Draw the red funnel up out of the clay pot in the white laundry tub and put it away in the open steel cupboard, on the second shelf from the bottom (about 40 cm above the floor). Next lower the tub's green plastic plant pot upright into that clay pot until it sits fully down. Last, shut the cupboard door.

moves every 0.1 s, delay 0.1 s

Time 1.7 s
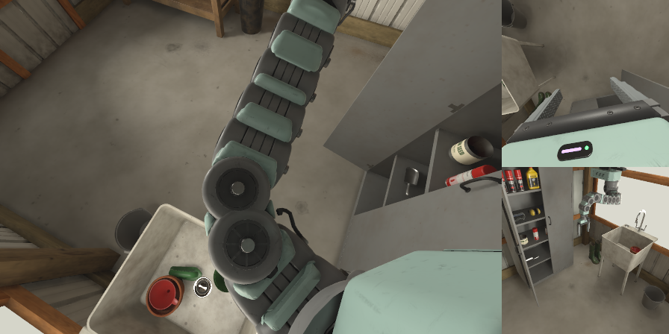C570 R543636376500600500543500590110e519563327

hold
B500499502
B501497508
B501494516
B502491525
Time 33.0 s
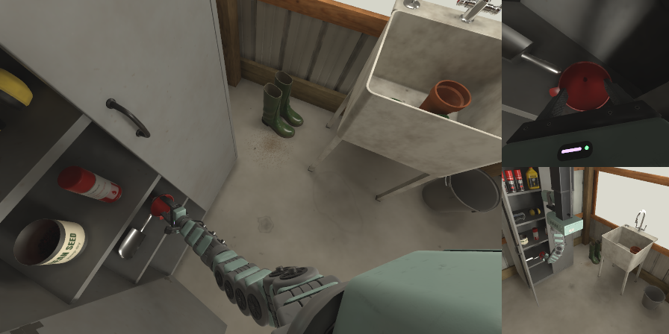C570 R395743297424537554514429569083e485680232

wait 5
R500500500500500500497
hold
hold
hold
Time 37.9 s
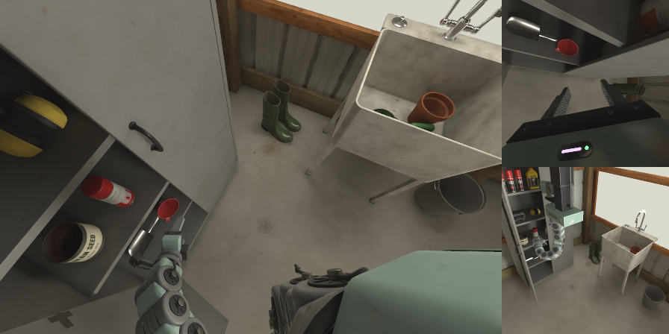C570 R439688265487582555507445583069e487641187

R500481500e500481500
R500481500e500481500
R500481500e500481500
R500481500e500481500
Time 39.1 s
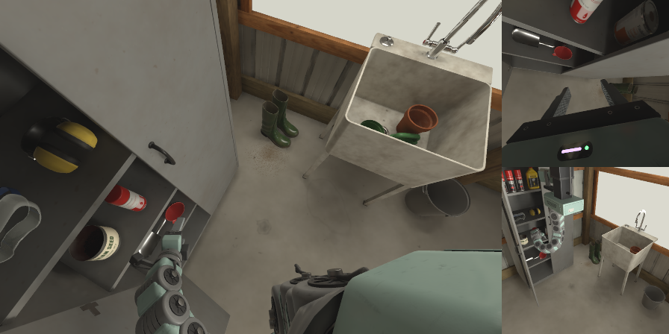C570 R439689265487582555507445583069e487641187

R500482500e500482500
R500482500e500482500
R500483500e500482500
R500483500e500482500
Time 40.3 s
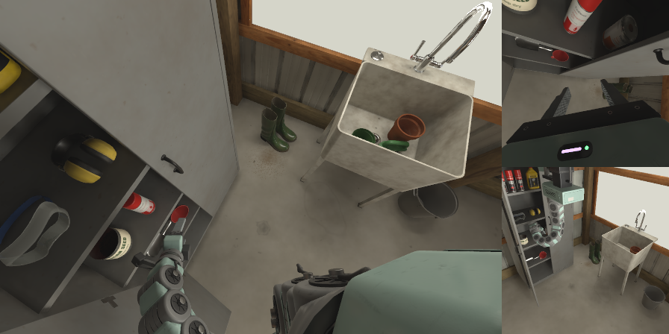C570 R439691265487582555507445583069e488642187

hold
hold
B500497497
B499491490
B498483482
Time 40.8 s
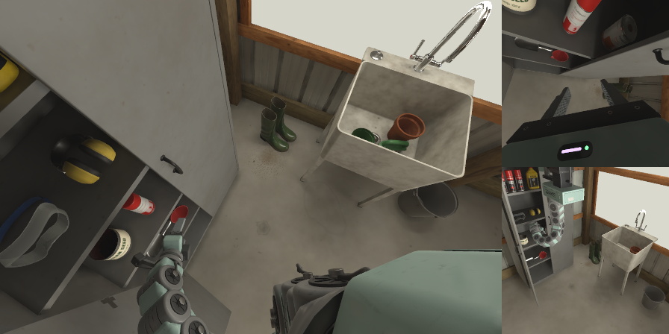C570 R439691265487582555507445583069e488642186

B498476474
B497469466
B496462459
B495456453
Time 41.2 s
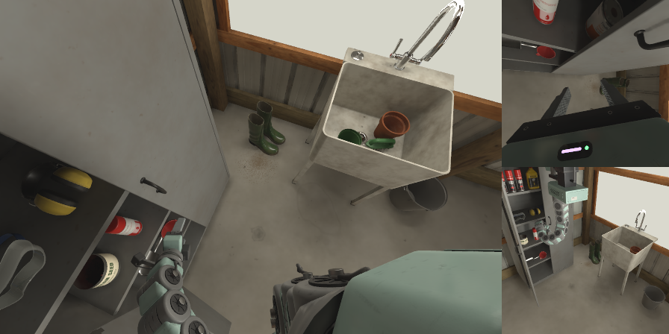C570 R439691265487582555507445583069e487642184

B494451447
B493446441
B492442436
B491438432
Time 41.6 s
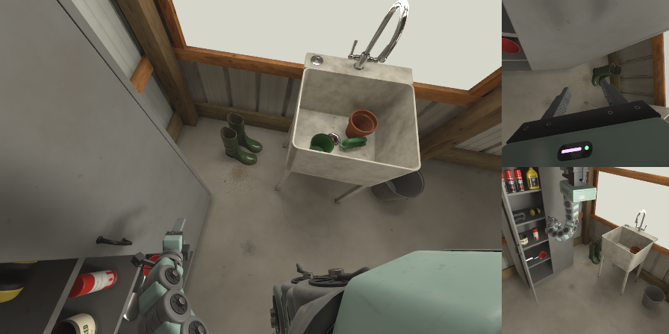C570 R439691265487582555507445583069e487642183

B490435429
B490433427
B490431425
B490431424
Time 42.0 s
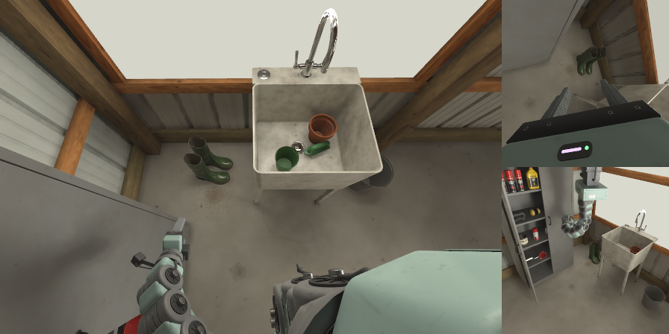C570 R439691265487582555507445583069e487642182

B489431424
B489432425
B490433427
B491436430
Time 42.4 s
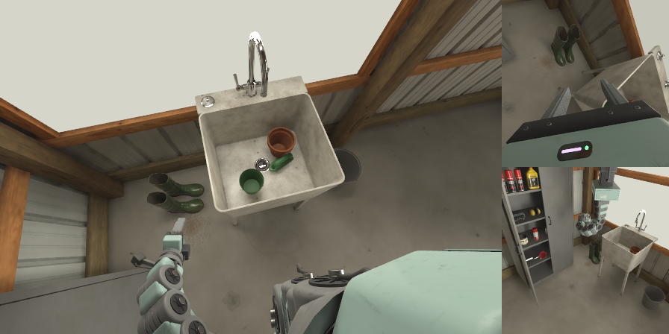C570 R439691265487582555507445583069e486642182

B492440434
B492444438
B493448443
B494453449
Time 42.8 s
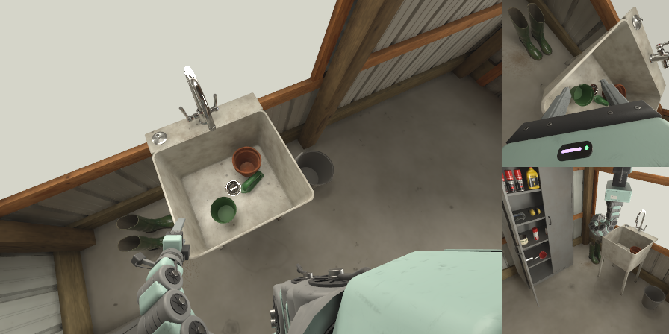C570 R439691265487582555507445583069e487642183

B495459455
B496465462
B497471469
B498479477
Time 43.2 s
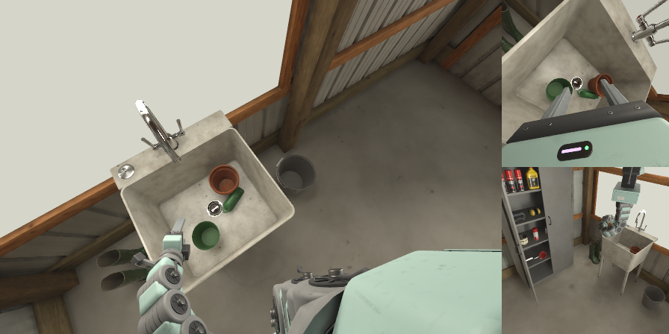C570 R439691265487582555507445583069e487642185

B499486485
B500494493
hold
hold
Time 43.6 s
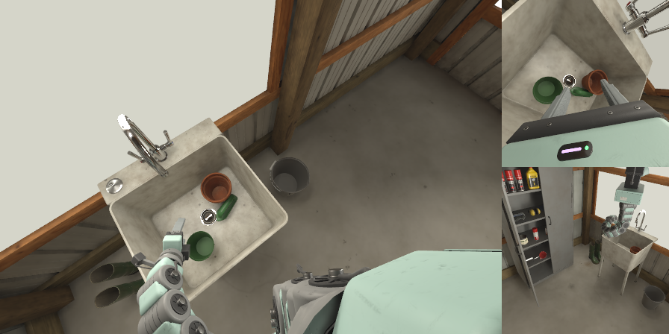C570 R439691265487582555507445583069e488642187

hold
hold
R502519499493502499509
R503539497485505498500
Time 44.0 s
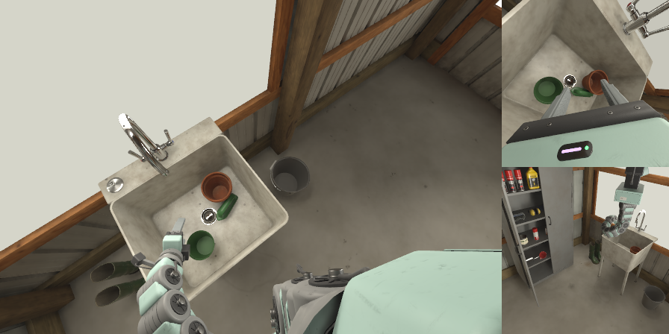C570 R439691265487583555507446584069e488642187

R504547497482506498500
R504548494482506498500e484509524
R504550490482506498500e488515526
R504551489482507499500
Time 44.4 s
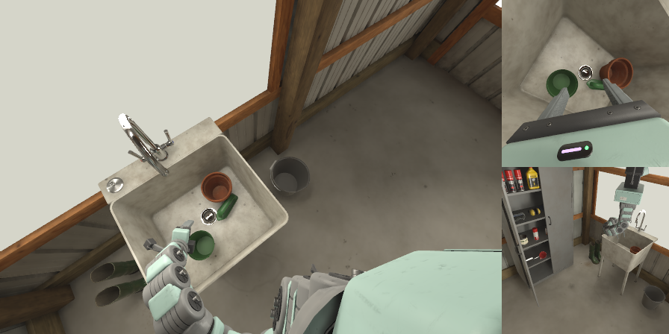C570 R440712263494594533514468594078e481644195

R503551486483507499500
R502550485484507499500
R502549483485507498500
R502544483487507498500
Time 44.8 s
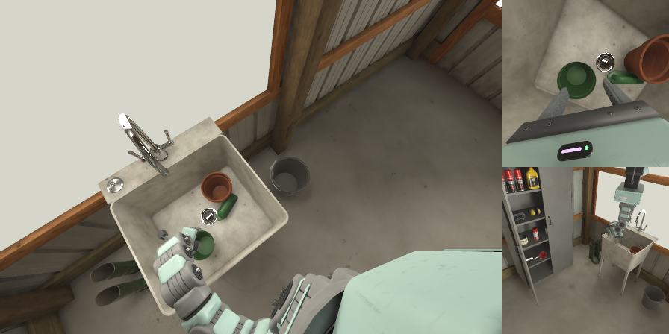C570 R441735257499599510524490597078e476651205

R501528488492505500500
R501512495496502500500
hold
R499500500
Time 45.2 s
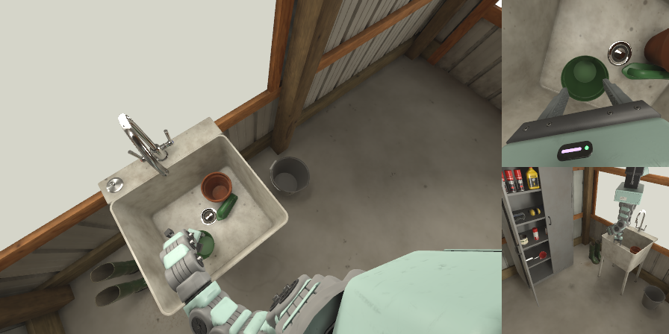C570 R442745253501600500529500596078e475656211

hold
hold
R500518500
R499536500
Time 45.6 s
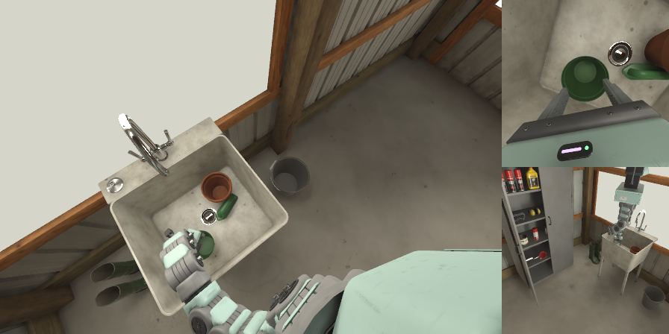C570 R441746253500600500529500596078e475656211

R500542501501501501500
R499537500501501501532e502516509
R499524499
R499510500
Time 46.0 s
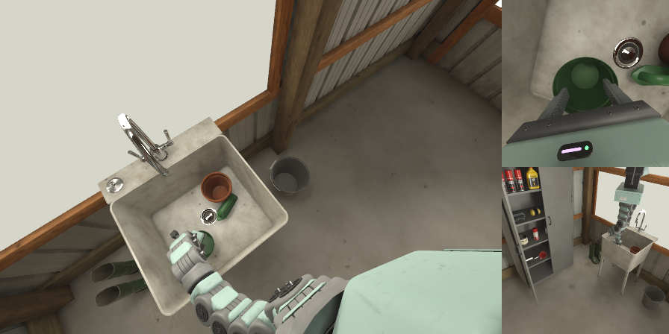C570 R441762253501600500530499595078e475664216

R500503500500500501500
hold
hold
hold
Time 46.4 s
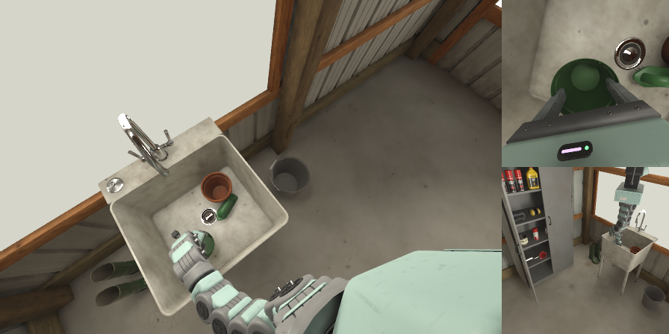C570 R441764253500600500530500595093e476665217

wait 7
R500485500
R500469501
R502462508500501500500
R505463516500502500500
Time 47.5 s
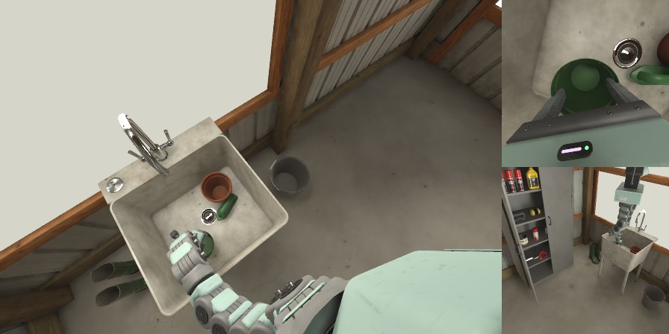C570 R441757253500600500530500595093e475662214

R509464528500503500500
R511466533500503500500e494488516
R512469538500504499500
R513471539500504499500
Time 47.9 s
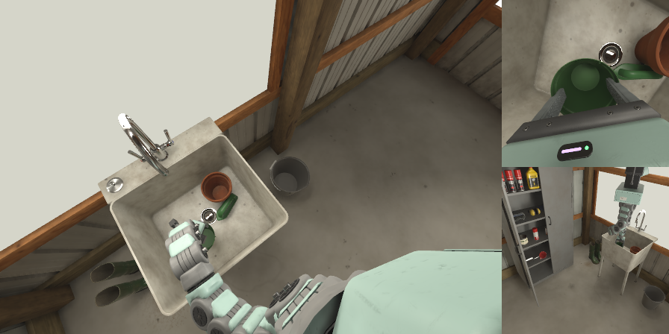C570 R445742262499600500533500594093e474656217

R513473541500503500500
R512475543501503500500e492490530
R512478545501503500500e485483531
R510482545500503500500e483479534
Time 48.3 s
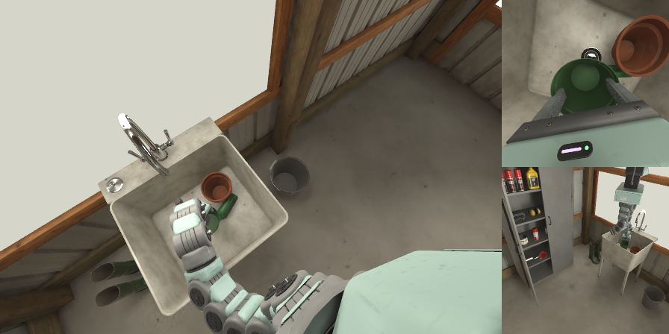C570 R451731279500600500538500593093e472653229

R510486547500503500500e487482539
R508488549501502500500e494490543
R506492549
R505496548500501500500
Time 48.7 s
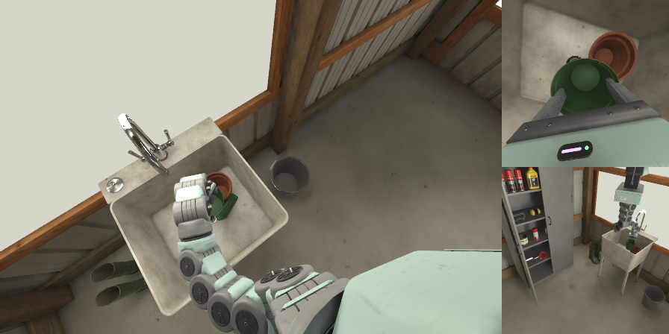C570 R455725299499600500541500591093e467646245

R502498548500502500500
R501500543
R501500527
R500499512
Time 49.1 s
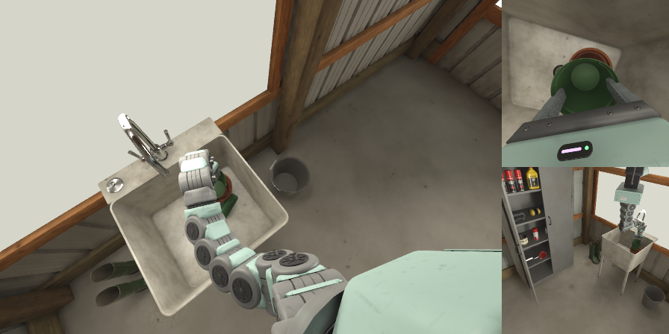C570 R456724319500600500543500590093e470646266

R499500501
hold
hold
hold
hold
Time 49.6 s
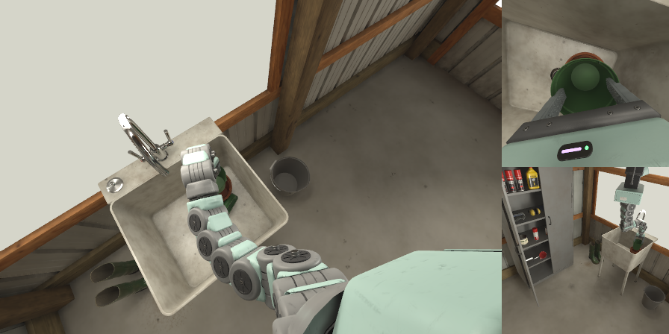C570 R457724322500600500543500590093e470646269

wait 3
R500514501
R500529501
R501535499
R500533499500501500500
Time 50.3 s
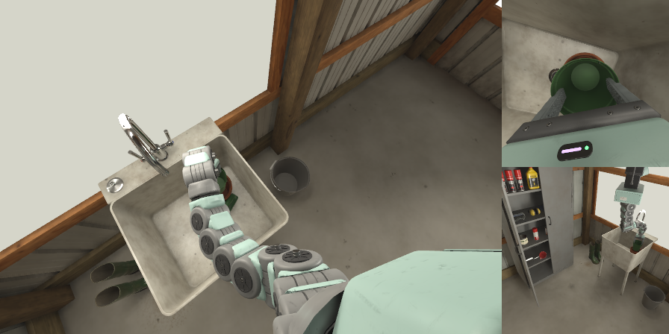C570 R457730322500600500543500590093e472649270

R499534499
R500533501
R500530501
R500525501
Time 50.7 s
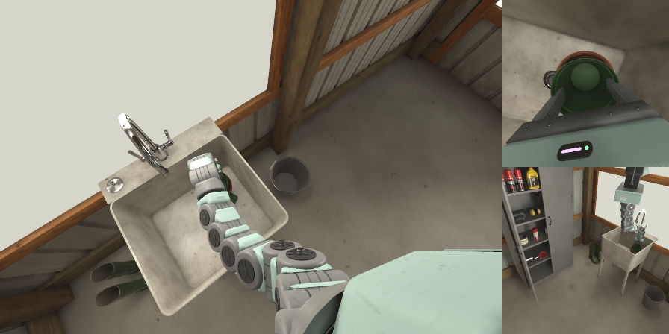C570 R457745322501600500543500590093e476655273

R500518501
R500513500
R499509500
R500509499
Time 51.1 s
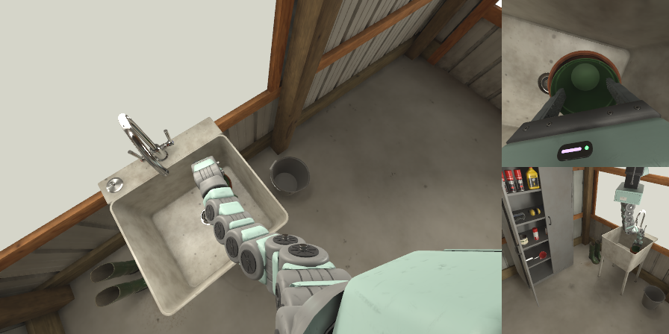C570 R457754322500600500544500590093e479658277

R500505500
hold
hold
hold
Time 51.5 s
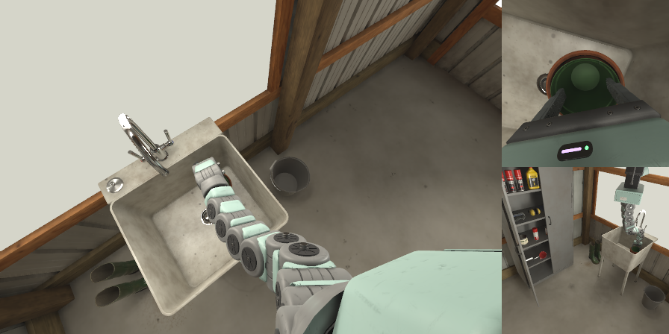C570 R457756322500600500543500590093e480659278

hold
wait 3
R500500501500500500497
hold
hold
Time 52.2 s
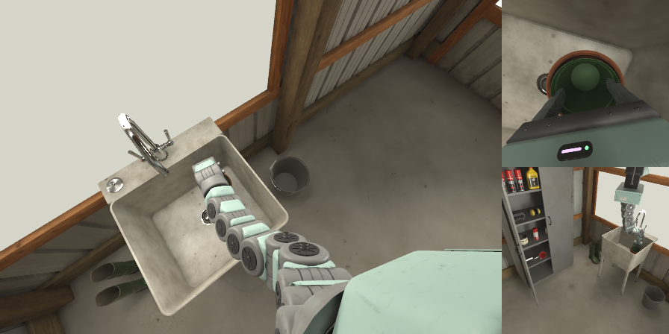C570 R456756322500600500543500590093e480659278

hold
hold
R500500500500500500497
hold
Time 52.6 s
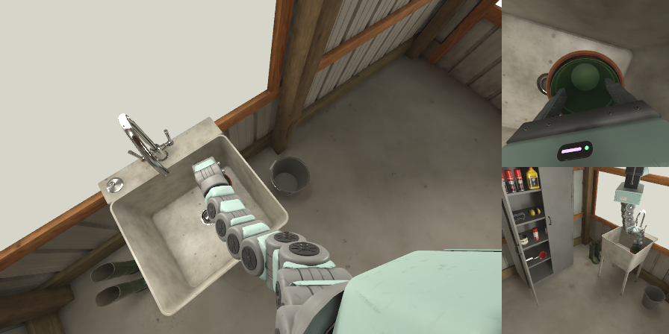C570 R457756322500600500543500590086e480658278

R500500500500500500497
hold
R500500500500500500497
hold
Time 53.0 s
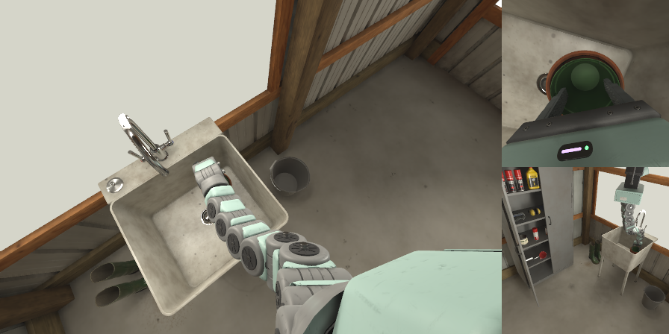C570 R457756322500600500543500590080e480658278

hold
hold
R500489501
R500473501501500500500e491489487
R500463497503500500497e484485474
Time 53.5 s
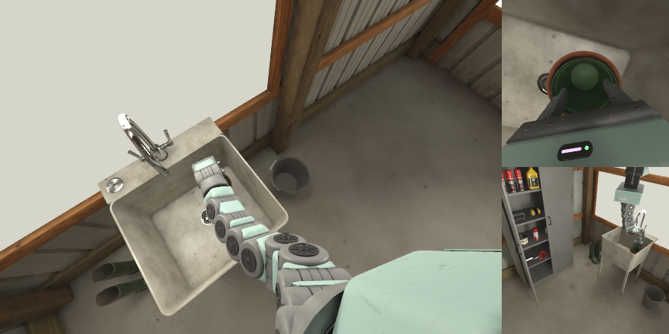C570 R457753323500600500543500590080e479658277

R503461493505500500497
R506461489509499499500
R507461485512499497500
R507461482513499496500
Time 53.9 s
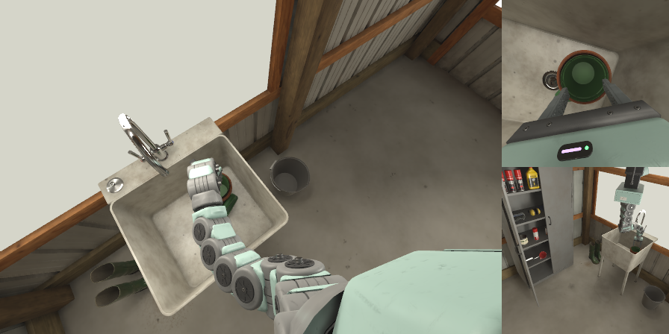C570 R458736320499599511542491590077e473653262

R505457483515498496500
R504454482516498496500e492483440
R501452480516498495500e494481442
R499452480515498494500e498483445
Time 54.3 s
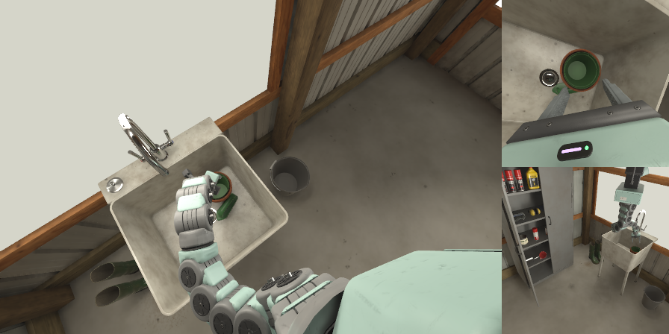C570 R460717312503595532540470587077e468647237

R497452479515499495500
R495452480516499495500
R494452479517498495500
R494452479517498495500e515498455
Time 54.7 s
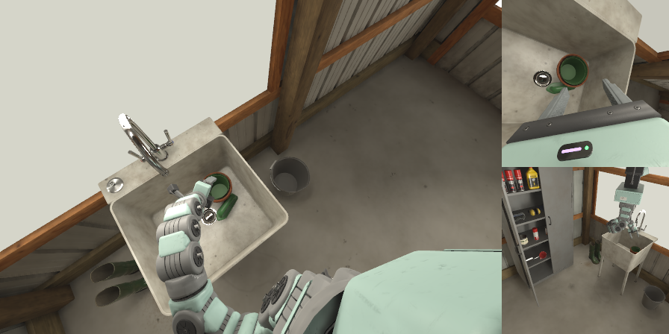C570 R459696303507585552535449578077e469640215

R494451478517498495500e515498458
R494456481516499496500e513498466
R496475489
R498492497504500499500
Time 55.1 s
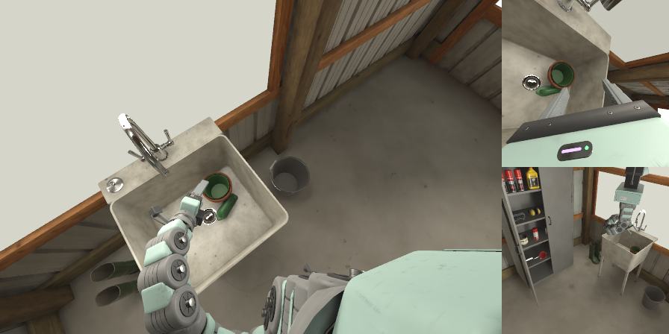C570 R457677295510571569530431566077e475639198

hold
hold
R499499500 B500501501
B499503504
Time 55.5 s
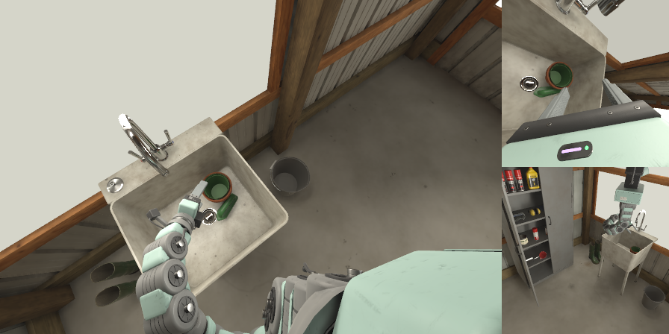C570 R457677295511570571530430565077e476639197

B498506509
B497510516
B496513522
B494517527
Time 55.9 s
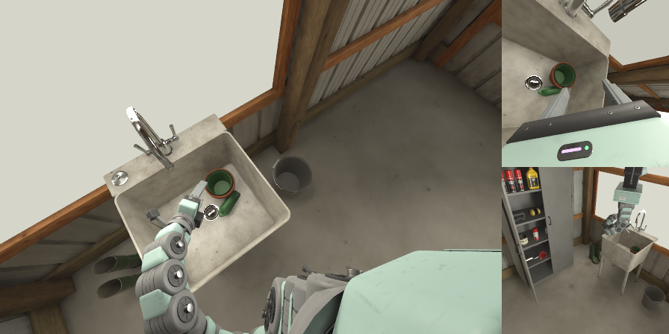C570 R457677295511570571530430565077e476639198

B493521533
B491524539
B490527544
B489530549
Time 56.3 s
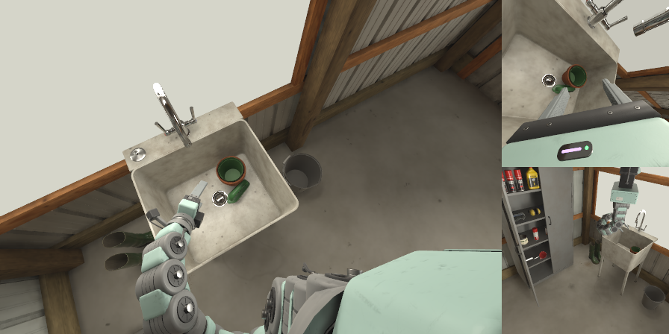C570 R457677295511570571530430565077e476639199

B488533553
B487536558
B486538562
B485540566
